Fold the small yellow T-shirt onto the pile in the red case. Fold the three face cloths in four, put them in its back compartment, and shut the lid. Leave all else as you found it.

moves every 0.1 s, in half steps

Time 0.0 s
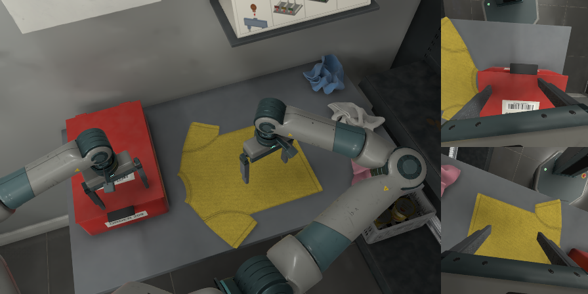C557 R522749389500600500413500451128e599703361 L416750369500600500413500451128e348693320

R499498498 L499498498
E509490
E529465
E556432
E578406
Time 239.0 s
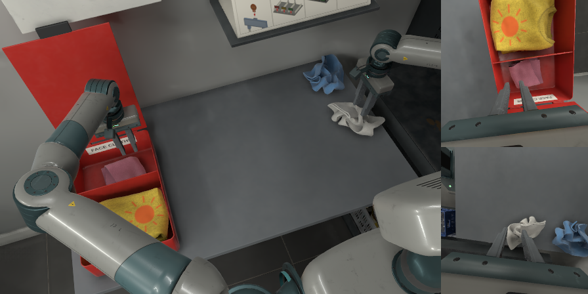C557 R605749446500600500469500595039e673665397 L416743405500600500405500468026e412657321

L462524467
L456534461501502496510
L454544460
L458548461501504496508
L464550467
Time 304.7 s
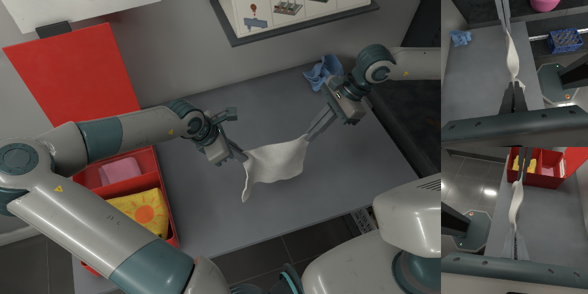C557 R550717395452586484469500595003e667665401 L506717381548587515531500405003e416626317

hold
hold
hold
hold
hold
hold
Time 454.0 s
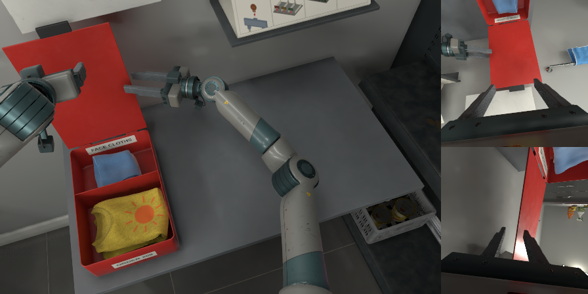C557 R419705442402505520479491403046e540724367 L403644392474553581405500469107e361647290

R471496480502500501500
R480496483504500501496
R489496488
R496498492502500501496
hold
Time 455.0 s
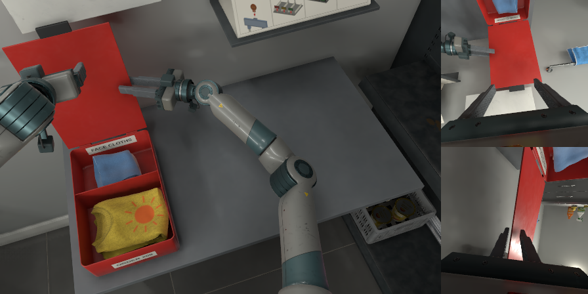C557 R416704440402504520479492402030e539724367 L403644392474553581405500469107e361647290

R502498492502500501500
R504496489506500502500
R506496483508500502500
R507496479511500504500
R506496477511500504500
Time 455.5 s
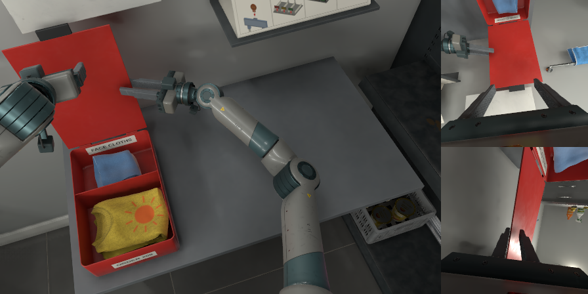C557 R417704437402502521479496402027e541726366 L403644392474553581405500469107e361647290

R506496475511500504497
R506496475511500504500
R506496475513500504500
R506498477513500504500
R506498477511500504500
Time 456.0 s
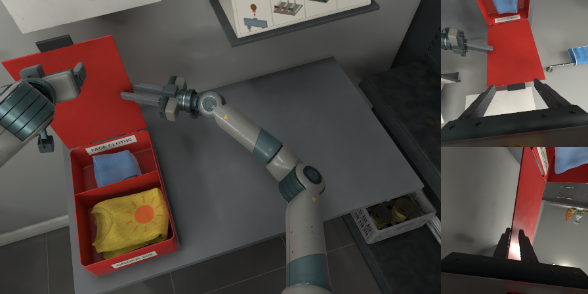C557 R418704433402497521479505402024e545730365 L403644392474553581405500469107e361647290

R507498477511500504500
R507498477511500504500
R507498477513498504500
R506500477513498504500
R506500475511498504500
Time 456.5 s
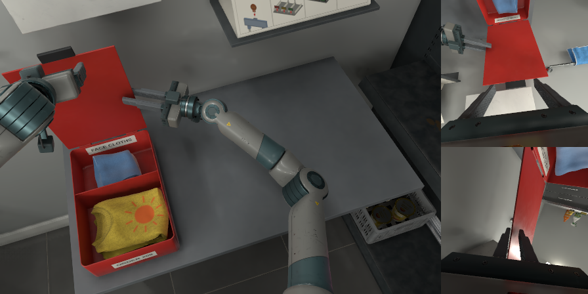C557 R420704429402493520479512403024e548735364 L403644392474553581405500469107e361647290

R506500477511500504500
R507500477511500504500
R507500477511500504500
R506500481510500503500
R503500484508500502500
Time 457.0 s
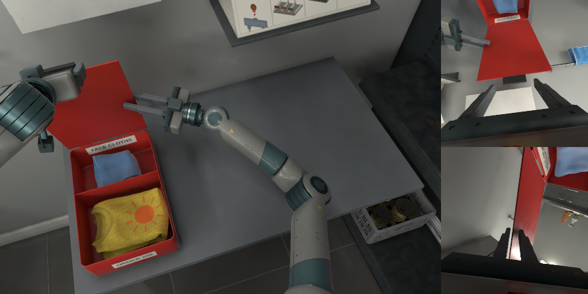C557 R421705424403489519479520404024e550740362 L403644392474553581405500469107e361647290

hold
hold
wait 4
R499500497
hold
hold
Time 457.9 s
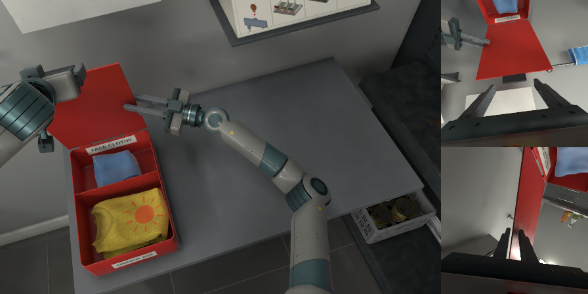C557 R421705424403488519479521405024e550741361 L403644392474553581405500469107e361647290

hold
hold
L499502502
L498508508500500500495
L495514515
L493518521500500500493
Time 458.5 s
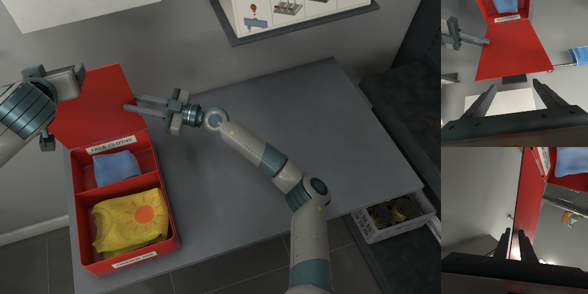C557 R421705424403488519479521405024e550741362 L402646394474553581405500469102e361648291

L492522525
L491524527498500499496
L491522527
L491518527500500500500
L493516521
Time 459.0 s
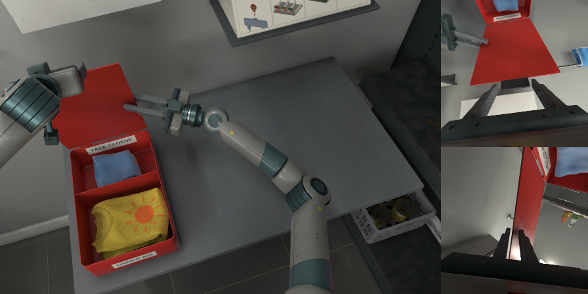C557 R421705424403488519479521405024e550741362 L401651400474553580405500469094e362651294

L495512515
L498506508
L497500501500500500497
hold
hold
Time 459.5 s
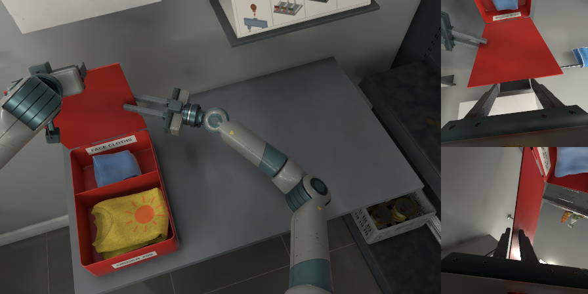C557 R421705424403488519479521405024e550741362 L400652402474553580405500469091e362652295

hold
hold
L501498498
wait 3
L501498496500500500495
hold
L501498496500500500495
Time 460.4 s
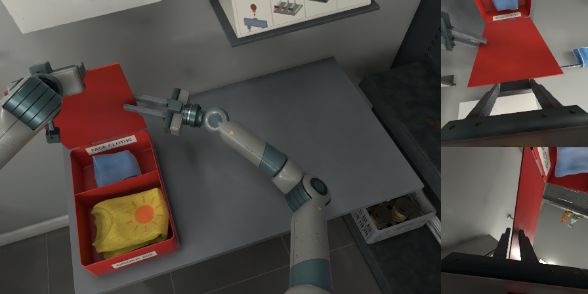C557 R421705424403488519479521405024e550741361 L400652402474553580405500469086e362652295

L499498497
L501498498502500501495
hold
L503498499502500501495
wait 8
R510498503500500500514
